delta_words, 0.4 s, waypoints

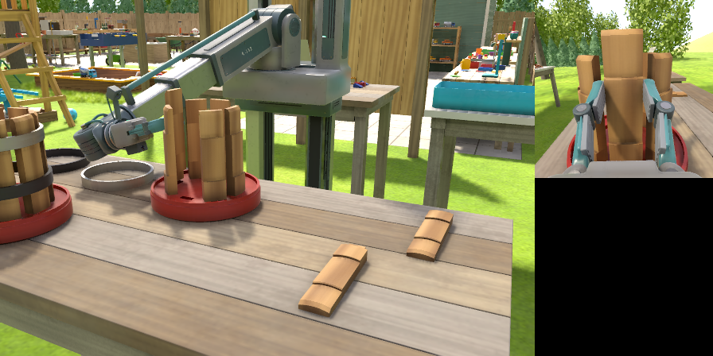R -205 208 992, 87 -29 -41, -43 -1 -90, 43. Base. Camera 372, 0 32 95, 100 0 0

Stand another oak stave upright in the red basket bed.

R right 1 down 6 near 2 tipaway 0 close 10 B500500500
